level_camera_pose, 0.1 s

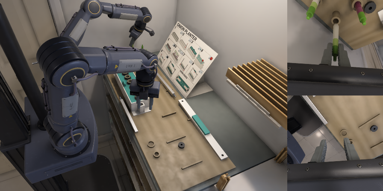R 6 640 614, 0 100 0, 99 0 -15, 38. L -77 707 1239, -37 91 15, -39 0 -92, 12. Base. Camera 854, 0 69 73, 100 0 0
R501660404500600500599500485038 L481677560463591515461500408012 B500500500

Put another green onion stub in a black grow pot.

L481665556463591516460500408009
